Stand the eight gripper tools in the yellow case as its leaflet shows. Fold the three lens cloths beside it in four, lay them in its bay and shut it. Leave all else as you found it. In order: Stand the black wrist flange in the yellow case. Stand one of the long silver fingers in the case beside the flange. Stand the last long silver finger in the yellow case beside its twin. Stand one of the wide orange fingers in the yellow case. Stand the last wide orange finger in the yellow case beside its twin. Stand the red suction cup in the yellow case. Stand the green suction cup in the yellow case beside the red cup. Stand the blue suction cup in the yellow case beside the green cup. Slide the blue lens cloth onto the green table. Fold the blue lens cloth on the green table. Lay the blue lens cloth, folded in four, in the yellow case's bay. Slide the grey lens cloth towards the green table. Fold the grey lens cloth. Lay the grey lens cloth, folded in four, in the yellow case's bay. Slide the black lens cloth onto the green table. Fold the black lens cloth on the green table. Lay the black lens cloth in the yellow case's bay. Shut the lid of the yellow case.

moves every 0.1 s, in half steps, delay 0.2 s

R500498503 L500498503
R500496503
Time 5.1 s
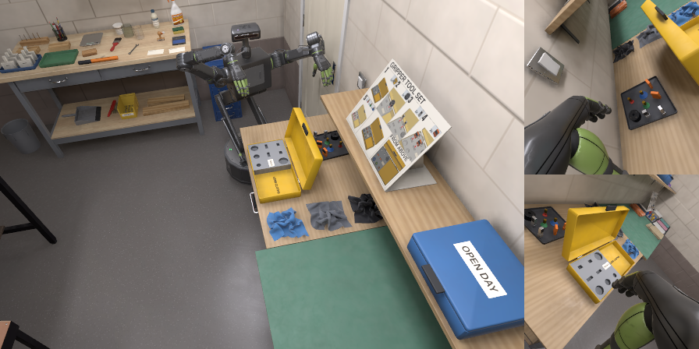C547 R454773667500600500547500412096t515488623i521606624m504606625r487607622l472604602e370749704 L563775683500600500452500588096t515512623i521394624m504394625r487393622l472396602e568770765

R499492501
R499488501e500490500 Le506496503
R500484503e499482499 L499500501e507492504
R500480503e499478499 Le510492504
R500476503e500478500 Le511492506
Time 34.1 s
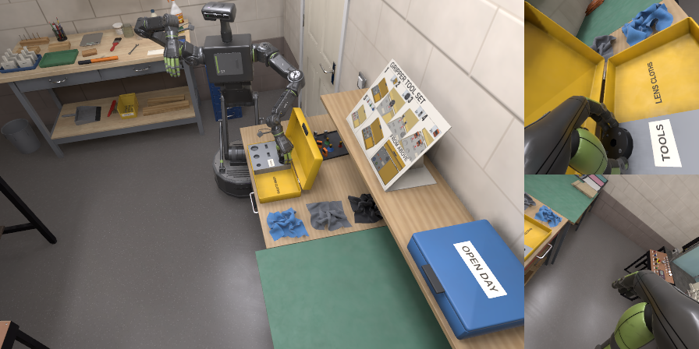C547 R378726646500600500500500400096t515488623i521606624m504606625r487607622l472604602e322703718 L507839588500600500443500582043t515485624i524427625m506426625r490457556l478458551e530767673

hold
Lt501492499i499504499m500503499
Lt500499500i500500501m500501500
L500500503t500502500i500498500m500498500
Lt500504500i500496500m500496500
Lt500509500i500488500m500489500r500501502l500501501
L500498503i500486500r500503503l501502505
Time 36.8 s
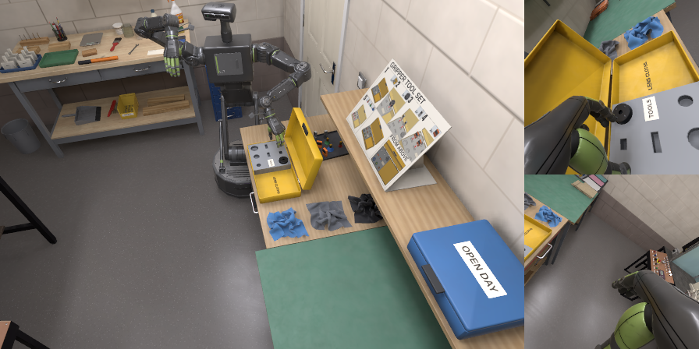C547 R378726646500600500500500400096t515488623i521606624m504606625r487607622l472604602e322703718 L495822610500600500443501582062t515492625i524415626m506415625r490460566l478461560e540758680

L484488532
L491492520
hold
L500498503
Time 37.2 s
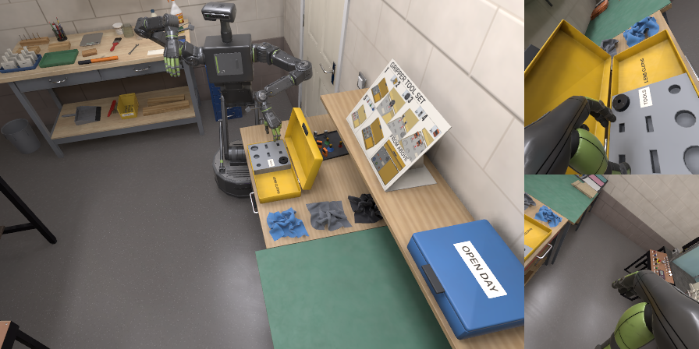C547 R378726646500600500500500400096t515488623i521606624m504606625r487607622l472604602e322703718 L492819617500600500443500582062t515492625i524415626m506415625r490460566l478461560e541758681

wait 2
Li500499500m500501500
Lt500505501i498494501m499511498
Lt500512500i495488500m499533480
Lt500516499i494484498m500538461
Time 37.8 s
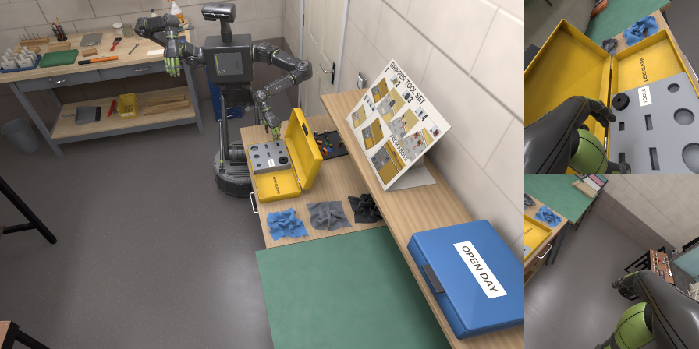C547 R378726646500600500500500400096t515488623i521606624m504606625r487607622l472604602e322703718 L492819618500600500443500582063t515493625i523412626m506418625r490460566l478461560e541757681

Lt500513498i494490498m501525457
L500498503t500509498
Li498497499
Li499497499m500500496
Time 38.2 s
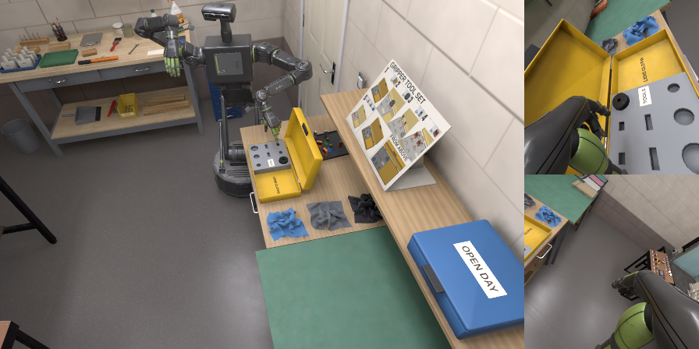C547 R378726646500600500500500400096t515488623i521606624m504606625r487607622l472604602e322703718 L492819618500600500443500582069t515510623i516397624m506456578r490460566l478461560e541757681

hold
Lt500496501i500503501
L500498508t500498501i500501501
L500496523500502500500t500497501i500504502
L501496538500504500500t500497501e514490514
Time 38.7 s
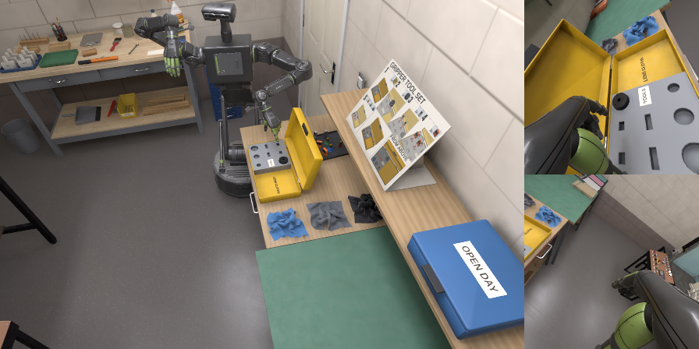C547 R378726646500600500500500400096t515488623i521606624m504606625r487607622l472604602e322703718 L492819618500600500443500582069t515510623i515396624m506456574r490460566l478461560e541758681

L502494548500504500500e518492519
L501494561500506500500t500494500i500503500e527498527
L502496574500506500500t500494500i500503500e528502531
L502492579500506500500t500490499i500508499e526500533
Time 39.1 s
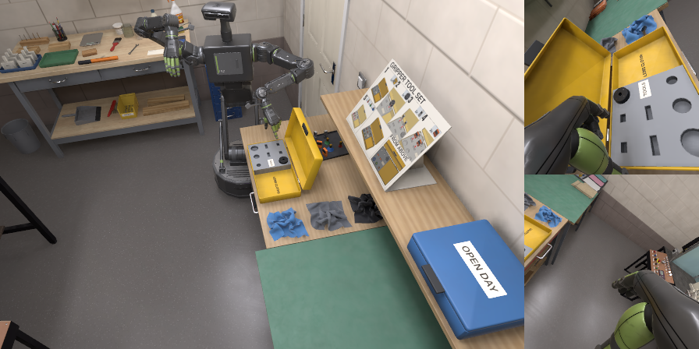C547 R378726646500600500500500400096t515488623i521606624m504606625r487607622l472604602e322703718 L492819626500600500445500583064t515507625i515401626m506456574r490460566l478461560e545756686

L502492582500506500500t500495500e528500534
L510494579500508500500t500490500i500504498e532500544
L523494575500508500500t500494500i500507499e533500554
L542496563503506500500i500505500
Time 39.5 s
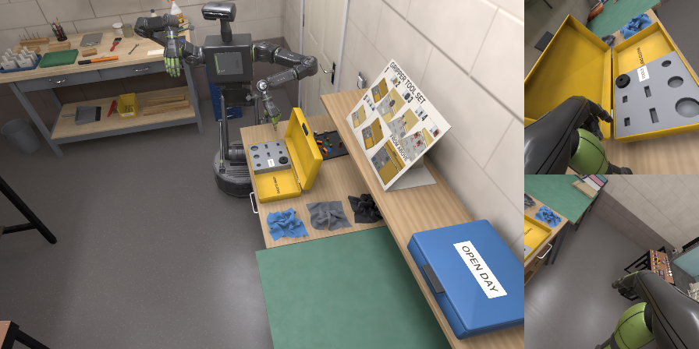C547 R378726646500600500500500400096t515488623i521606624m504606625r487607622l472604602e322702718 L492817643500600499449501586049t515497624i515411626m506456574r490460566l478461560e552756694

L560496545503506500500t500496500i500506500
L572498531500506500500t500496500i500505500
L578498522500506500500t500496500i500505500
L579498518500504500500t500496500i500505500
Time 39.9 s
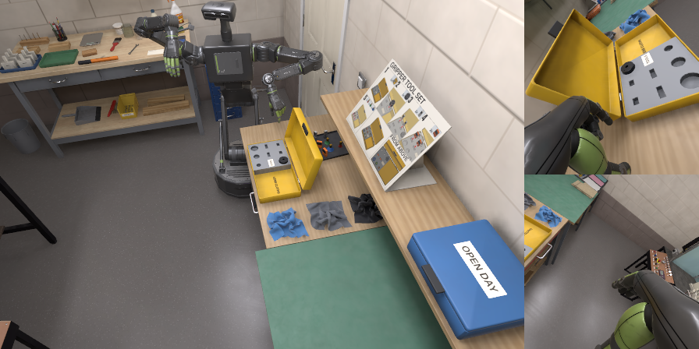C547 R378726646500600500500500400096t515488623i521606624m504606625r487607622l472604602e322703718 L503817655500600500454500589039t515490624i515418625m506456574r490460566l478461560e561757714

L578498517500504500500t500496500i500504500
L576498515500504500500t500496500i500504500
L579498515500504500500t500496500i500504500
L580498514500506500500t500496500i500504500
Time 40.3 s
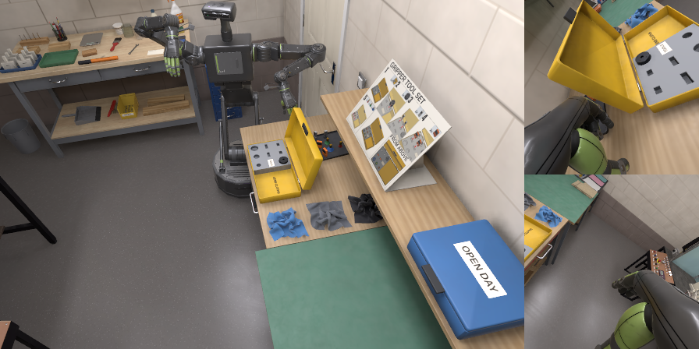C547 R378726646500600500500500400096t515488623i521606624m504606625r487607622l472604602e322703718 L520817659500600500457500590031t515485624i515423625m506456574r490460566l478461560e565758737

L579500512500506500500t500496500i500503500e491510576
L578502502499504499500t500496500
L575504491499504499500t500499500i500502500
L572506477500504500500t500494499i500507499m500500498r500500499l500500499
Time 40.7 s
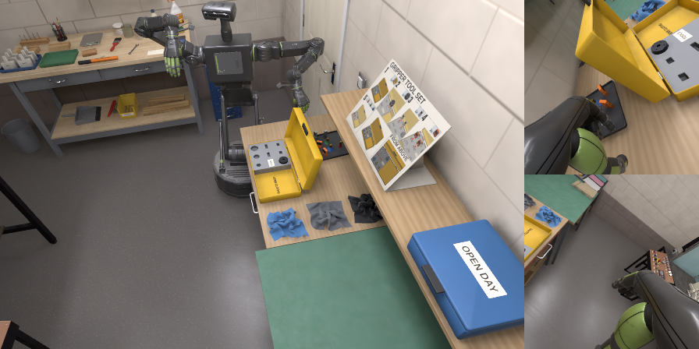C547 R378726647500600500500500400096t515488623i521606624m504606625r487607622l472604602e322703718 L538817661500600500460500592024t515481624i515428625m506456574r490460566l478461560e564760753

L568510467500504500500t500497500i500503500m500500499r500501500l501500500
L566512461500504500500t500492499i500507499m500500498r500500498l501500498
L566512461t500501500i500497500m500500501r500500501l500500501
L567512460499504499500l500500501
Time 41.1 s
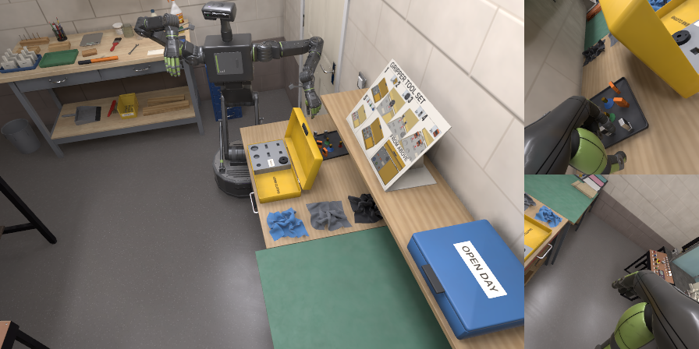C547 R378726647500600500500500400096t515488623i521606624m504606625r487607622l472604602e322703718 L554819656499600500464500593017t515476624i515432625m506456573r490460566l479461559e564759752

L567512460r500500501
L553520468499502499500m500500501
L533532479
L516534490
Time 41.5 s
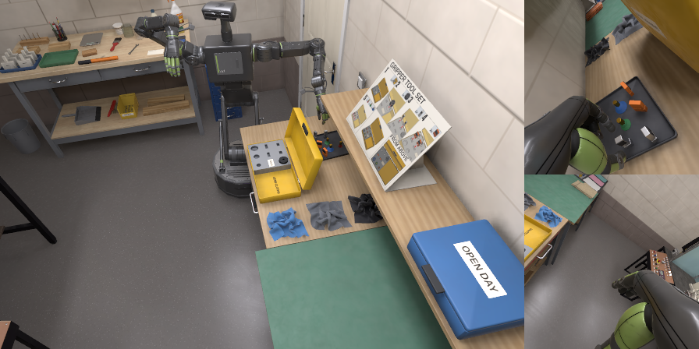C547 R378726646500600500500500400096t515488623i521606624m504606625r487607622l472604602e322703718 L569823647499600500466500594019t515477624i516429625m506456574r490460566l479461560e565758744

L506528497
L500518500
L496506501500502500500
hold
